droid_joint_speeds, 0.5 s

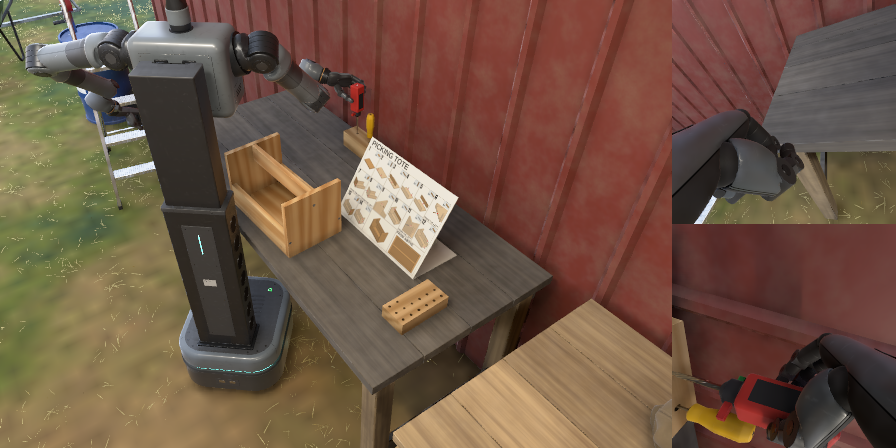R joints 27 31 -35 64 -20 -105 41, 524 -464 1006, -60 -66 -45, 73 -68 2, 35, tips 13 20 123, 26 71 125, 6 73 124, -15 74 120. L joints 5 83 -47 95 125 -19 -42, 412 421 875, -9 -23 -97, -94 34 0, 0, tips 37 -63 103, 25 -43 64, 6 -41 65, -13 -38 59. Torso joints 837. Base. Camera -1440 -613 2048, 75 9 -66, 11 -99 -1

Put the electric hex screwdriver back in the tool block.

[0.04, -0.01, -0.01, -0.05, -0.05, 0.01, 0.03, 0.80, -0.002, -0.002, 0.001, 0.000, 0.000, 0.000, 0.000, 0.000, 0.000, 0.000, 0.003, 0.001, -0.01, 0.01, 0.00, 0.02, 0.00, 0.01, 0.00, 0.99, 0.000, 0.000, 0.000, 0.000, 0.000, 0.000, 0.000, 0.000, 0.000, 0.000, 0.000, 0.000, -0.002, 0.000, 0.000, 0.004]
